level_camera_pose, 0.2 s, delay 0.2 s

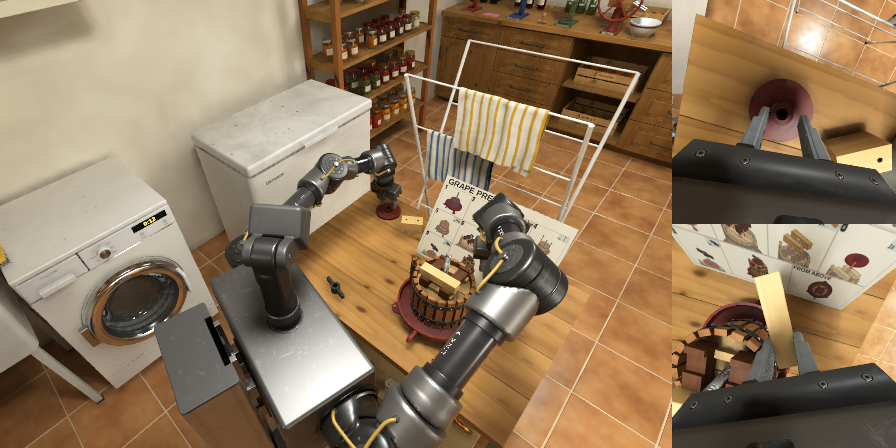R 378 842 701, 5 98 20, 97 0 -25, 27. L 151 997 1186, 16 97 20, 80 0 -60, 41. Base. Camera 1825, -4 68 73, 100 6 0
R594710425505598520597500475027 L538749547516597520580500440041 B500500500

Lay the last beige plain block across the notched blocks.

R585701430491598518590500543000
